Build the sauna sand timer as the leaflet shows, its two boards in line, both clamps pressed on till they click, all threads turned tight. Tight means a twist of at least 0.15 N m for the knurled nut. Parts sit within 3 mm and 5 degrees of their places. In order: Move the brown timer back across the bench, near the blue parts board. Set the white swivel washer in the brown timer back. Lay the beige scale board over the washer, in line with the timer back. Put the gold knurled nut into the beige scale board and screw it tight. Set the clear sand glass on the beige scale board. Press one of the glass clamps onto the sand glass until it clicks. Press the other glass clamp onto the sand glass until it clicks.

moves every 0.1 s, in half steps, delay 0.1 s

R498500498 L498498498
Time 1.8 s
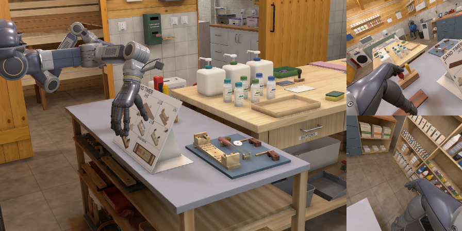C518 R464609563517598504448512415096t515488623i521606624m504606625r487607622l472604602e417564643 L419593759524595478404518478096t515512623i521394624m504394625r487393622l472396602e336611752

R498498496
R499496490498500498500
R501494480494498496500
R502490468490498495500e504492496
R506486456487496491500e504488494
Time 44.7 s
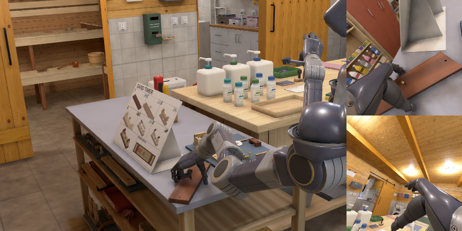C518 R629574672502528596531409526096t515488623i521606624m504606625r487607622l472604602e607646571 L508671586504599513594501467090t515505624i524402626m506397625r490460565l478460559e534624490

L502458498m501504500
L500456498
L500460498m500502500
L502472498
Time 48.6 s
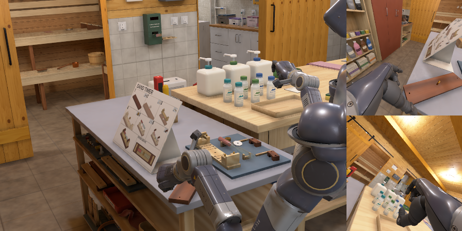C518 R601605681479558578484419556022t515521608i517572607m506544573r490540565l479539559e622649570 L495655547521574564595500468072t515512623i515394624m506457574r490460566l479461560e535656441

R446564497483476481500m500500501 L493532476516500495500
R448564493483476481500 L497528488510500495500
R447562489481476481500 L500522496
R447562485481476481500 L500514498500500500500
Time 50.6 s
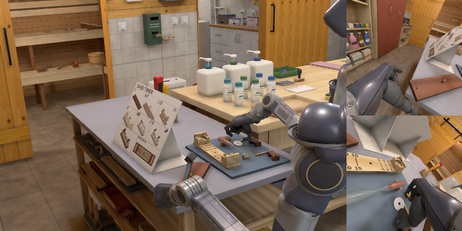C518 R561666665489597521413481545029t516516607i516577608m506544574r490540566l478539560e619642577 L493663542524564573595500468072t515512623i515394624m506457574r490460566l479461560e546660435

hold
hold
hold
R500496498
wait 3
R502502498
R502508500
R502512500
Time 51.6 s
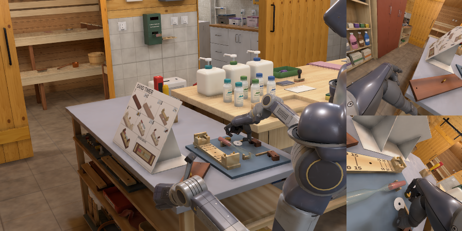C518 R561666665489597521413481545029t516516607i516577608m506544574r490540566l478539560e619642577 L493663542524564573595500468072t515512623i515394624m506457574r490460566l479461560e546660435

R502512500
R502510498
R502510498
R500510498
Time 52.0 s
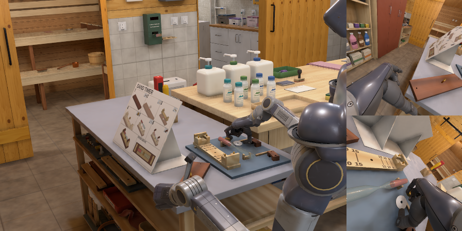C518 R562669666489597521413481545029t516516607i516577608m506544574r490540566l478539560e619643577 L493663542524564573595500468072t515512623i515394624m506457574r490460566l479461560e546660435

R500510498
hold
hold
hold
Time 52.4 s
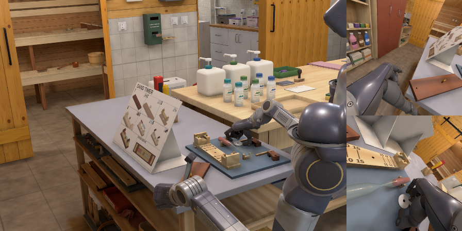C518 R562672666489597521413481545029t516516607i516577608m506544574r490540566l478539560e619643576 L493663542524564573595500468072t515512623i515394624m506457574r490460566l479461560e546660435

R502500498t500505500i500495500
hold
Ri501495500
Rt501503500i501495500
Ri501495500
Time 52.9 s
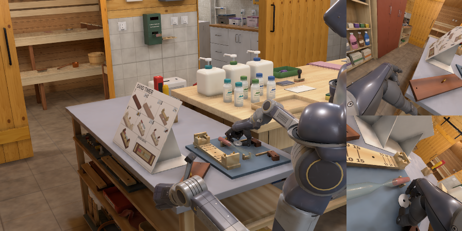C518 R562672666489597521413481545022t516521607i517573608m506544574r490540566l478539560e619643576 L493663542524564573595500468072t515512623i515394624m506457574r490460566l479461560e546660435

Ri500495500
Rt500497499i500499499
Rt499500499i500497498m500500498r500501498l501500499
Rt500502499i501497498m500500497r500500497l501500497
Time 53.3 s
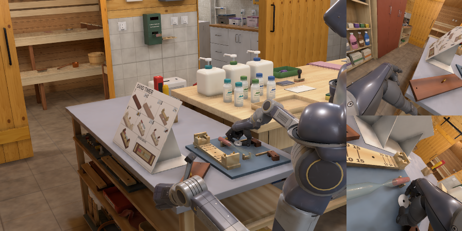C518 R562672666489597521413480545020t517521607i517568608m506544574r490540566l478539560e619643576 L493663542524564573595500468072t515512623i515394624m506457574r490460566l479461560e546660435

Rt500505499i501496499m500500497r500500497
Rt500504499m500500497r500500497l501500497
Rm500500497r500500497l501500498
R500496498m500500497r500500497l500500498
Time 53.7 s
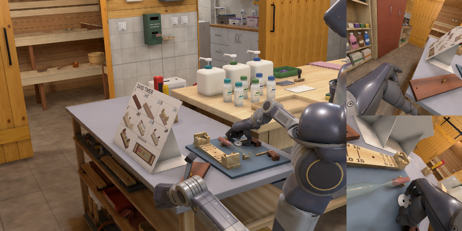C518 R562672666489597521413481545019t517522607i517569608m506544571r490540563l479539557e619643576 L493663542524564573595500468072t515512623i515394624m506457574r490460566l479461560e546660435

R500486498m500500497r500500497l500500498
R498470496500498498500
R495450490500492498500m500500497r500501498l500501498e507482518
R489434481500486498500
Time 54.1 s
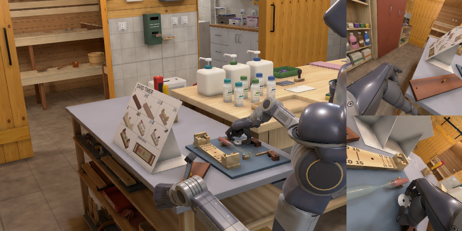C518 R562669666490597521412481544019t517523607i517569608m506544567r490540560l479539554e619643577 L493663542524564573595500468072t515512623i515394624m506457574r490460566l479461560e546660435

R478428463498482496500
R463430446496478494500m500501499r500501499l500501499
R452442433496478494500
R446456423496478496500
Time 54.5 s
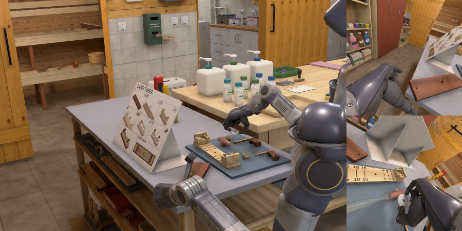C518 R557655658490598518407484532019t517523607i517569608m506544565r490541558l478541553e619639581 L493663542524564573595500468072t515512623i515394624m506457574r490460566l479461560e546660435

R445470419496478496500
R443476417496478494500
R441482415496478494500
R441488415496478496500
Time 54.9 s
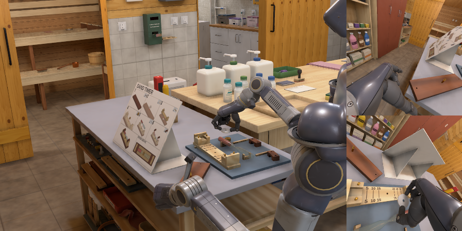C518 R544647641491599514402489517019t517523607i517569608m506545565r490541558l478541552e615639581 L493663542524564573595500468072t515512623i515394624m506457574r490460566l479461560e546660435

R441494415496478496500e478500497
R441496415498478494500
R443500415498478494500
R441504415496478496500
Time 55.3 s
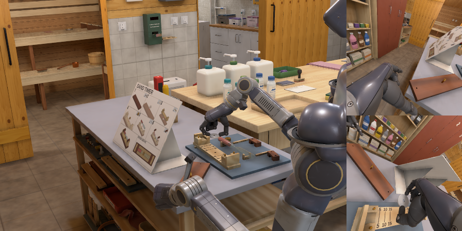C518 R531646622493599510400493500019t517523607i517569608m506545565r490541558l478541552e609639579 L493663542524564573595500468072t515512623i515394624m506457574r490460566l479461560e546660435

R441508417496478496500
R443514417496478494500
R445520419496478494500
R448526423498478496500
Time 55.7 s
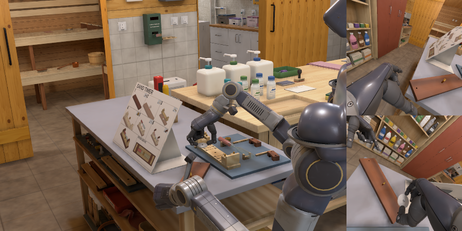C518 R518648604496600506401497483019t517523607i517569608m506545565r490541558l478541552e602639577 L493663542524564573595500468072t515512623i515394624m506457574r490460566l479461560e546660435

R454530434498482498500
R465534450498484498500
R478534467498488498500
R489532481498492498500
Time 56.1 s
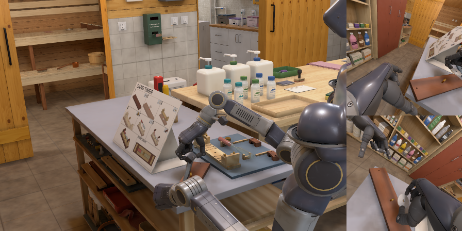C518 R508655590498600504405500469019t517523607i517569608m506545565r490541558l478541552e595640574 L493663542524564573595500468072t515512623i515394624m506457574r490460566l479461560e546660435

R495526488498494500500
R500522494500496500500
R500518498500498500500
R500512498e504498504
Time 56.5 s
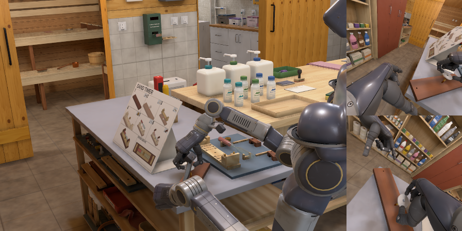C518 R506662587499600503407500464019t517523607i517569608m506545565r490541558l478541552e595641572 L493663542524564573595500468072t515512623i515394624m506457574r490460566l479461560e546660435

R502506498500500500500e504498506
Re500498502
hold
hold
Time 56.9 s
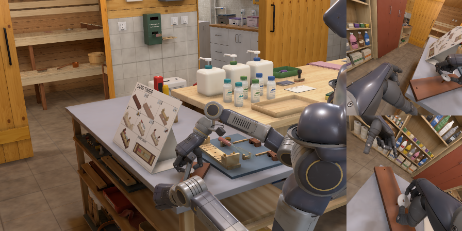C518 R506664587499600503407500464019t517523607i517569608m506545565r490541558l478541552e596641572 L493663542524564573595500468072t515512623i515394624m506457574r490460566l479461560e546661435

hold
R506500500498500502500
R510502501496500502500
R508502502496500502500
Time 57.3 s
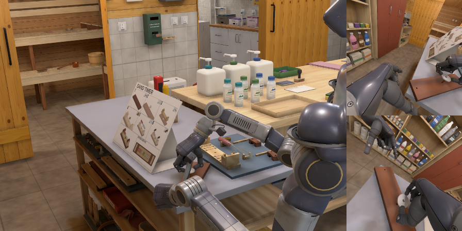C518 R507664587498600502407499464019t517523607i517569608m506545565r490541558l478541552e596641572 L493663542524564573595500468072t515512623i515394624m506457574r490460566l479461560e546660435

R504502500
R502506500
R502510500
R502514498
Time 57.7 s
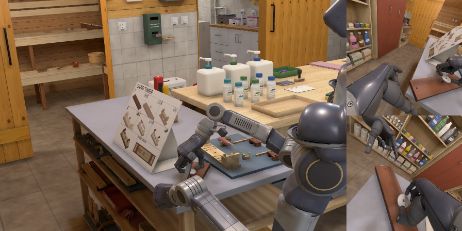C518 R507665587498600500407498464019t517523607i517569608m506545565r490541558l478541552e597642572 L493663542524564573595500468072t515512623i515394624m506457574r490460566l479461560e546660435

R502516498
R502516498
R502514498
R502514498
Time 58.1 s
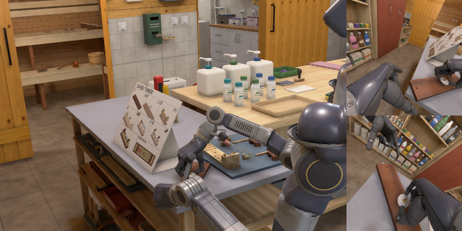C518 R507669587498600500407498464019t517523607i517569608m506545565r490541558l478541552e598644571 L493663542524564573595500468072t515512623i515394624m506457574r490460566l479461560e546660435

R500514498
R500510498
R502504498
hold
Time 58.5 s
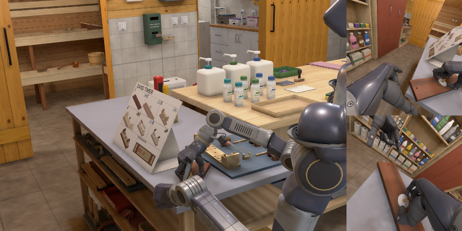C518 R507672587498600500407498464019t517523607i517569608m506545565r490541558l478541552e598644570 L493663542524564573595500468072t515512623i515394624m506457574r490460566l479461560e546660435

hold
Rt499501499r500501499
Rt499500500i500498500r500501500
Rt500499500i500501500r500499500
Rt500498500i500503500r500499500
Rt500496500i500504500
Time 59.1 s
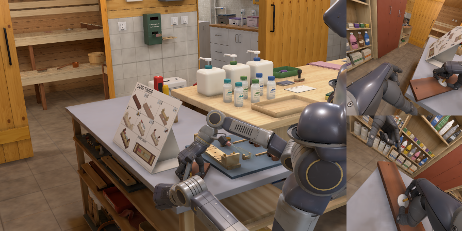C518 R507672587498600500407498464019t517522607i517569608m506545565r490542558l478541552e598645570 L493663542524564573595500468072t515512623i515394624m506457574r490460566l479461560e546660435

Rt499493501i499509500m500499504r500500502l500499502
Rt499495500m500500506l500499504
Rt499497500m500499507r500499506l500499503
Rm500500505
